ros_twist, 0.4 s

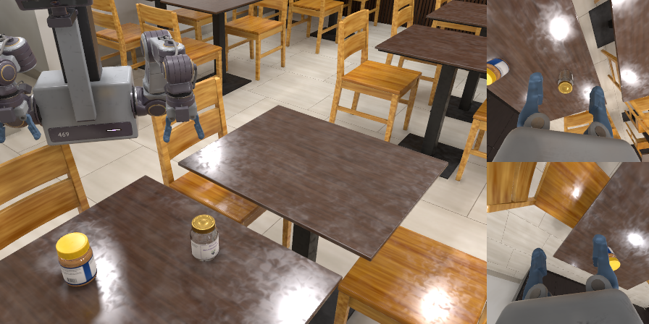R 345 -130 1022, 0 0 -100, 0 100 0, 72. L 443 291 1034, 0 0 -100, 0 100 0, 72. Base. Camera 1442 263 1591, -83 15 -54, 18 98 0

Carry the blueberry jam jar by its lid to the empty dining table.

right_twist: {linear: {x: 0.000, y: 0.000, z: 0.000}, angular: {x: 0.00, y: 0.00, z: 0.00}}
right_gripper: {position: 0.072}
left_twist: {linear: {x: 0.000, y: 0.000, z: 0.000}, angular: {x: 0.00, y: 0.00, z: 0.00}}
left_gripper: {position: 0.072}
cmd_vel: {linear: {x: 0.003, y: -0.003}, angular: {z: -0.039}}
